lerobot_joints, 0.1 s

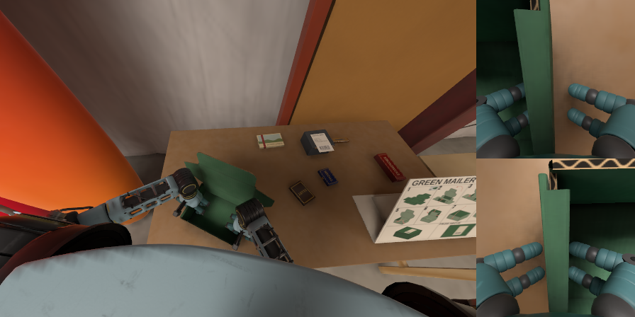R joints -17 -4 -41 102 -8 -95 -35, 220 10 3, -10 4 -99, 28 96 1, 28, tips 18 -22 109, 19 22 109, -19 23 109, -19 -22 109. L joints 0 47 -42 113 35 -85 -60, 287 238 2, -8 6 -99, 28 96 4, 37, tips 19 22 109, 19 -31 115, -19 -27 113, -19 23 109. Torso joints 774. Base. Head 10 57. Camera 116 13 702, 54 9 -84, 17 -98 0
{"right_j1.pos": -16.8, "right_j2.pos": -4.3, "right_j3.pos": -41.3, "right_j4.pos": 102.5, "right_j5.pos": -8.4, "right_j6.pos": -95.5, "right_j7.pos": -34.8, "right_grip.pos": 25, "right_thumb_x.pos": 18.5, "right_thumb_y.pos": -22.4, "right_thumb_z.pos": 108.5, "right_index_x.pos": 18.6, "right_index_y.pos": 22.3, "right_index_z.pos": 108.8, "right_middle_x.pos": -18.6, "right_middle_y.pos": 22.8, "right_middle_z.pos": 108.8, "right_ring_x.pos": -18.6, "right_ring_y.pos": -22.0, "right_ring_z.pos": 108.8, "left_j1.pos": 0.2, "left_j2.pos": 47.1, "left_j3.pos": -42.4, "left_j4.pos": 112.6, "left_j5.pos": 34.7, "left_j6.pos": -85.0, "left_j7.pos": -60.5, "left_grip.pos": 33, "left_thumb_x.pos": 18.5, "left_thumb_y.pos": 21.8, "left_thumb_z.pos": 109.1, "left_index_x.pos": 18.6, "left_index_y.pos": -31.3, "left_index_z.pos": 115.3, "left_middle_x.pos": -18.6, "left_middle_y.pos": -26.8, "left_middle_z.pos": 112.5, "left_ring_x.pos": -18.6, "left_ring_y.pos": 23.1, "left_ring_z.pos": 109.0, "t1.pos": 774.5, "forward.pos": 0.0, "left.pos": 0.0, "turn_left.pos": 0.0, "pan.pos": 10.0, "tilt.pos": 57.0}

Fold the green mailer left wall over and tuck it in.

{"right_j1.pos": -16.2, "right_j2.pos": -4.7, "right_j3.pos": -40.7, "right_j4.pos": 100.8, "right_j5.pos": -7.8, "right_j6.pos": -95.6, "right_j7.pos": -35.1, "right_grip.pos": 28, "right_thumb_x.pos": 18.5, "right_thumb_y.pos": -23.9, "right_thumb_z.pos": 108.3, "right_index_x.pos": 18.6, "right_index_y.pos": 23.8, "right_index_z.pos": 109.0, "right_middle_x.pos": -18.6, "right_middle_y.pos": 24.3, "right_middle_z.pos": 108.9, "right_ring_x.pos": -18.6, "right_ring_y.pos": -23.1, "right_ring_z.pos": 109.2, "left_j1.pos": 2.2, "left_j2.pos": 44.2, "left_j3.pos": -45.7, "left_j4.pos": 110.0, "left_j5.pos": 30.3, "left_j6.pos": -88.4, "left_j7.pos": -59.7, "left_grip.pos": 33, "left_thumb_x.pos": 18.5, "left_thumb_y.pos": 26.7, "left_thumb_z.pos": 109.9, "left_index_x.pos": 18.6, "left_index_y.pos": -26.6, "left_index_z.pos": 110.9, "left_middle_x.pos": -18.6, "left_middle_y.pos": -29.6, "left_middle_z.pos": 113.5, "left_ring_x.pos": -18.6, "left_ring_y.pos": 27.0, "left_ring_z.pos": 110.2, "t1.pos": 772.6, "forward.pos": 0.1, "left.pos": 0.0, "turn_left.pos": 0.0, "pan.pos": 10.0, "tilt.pos": 57.0}
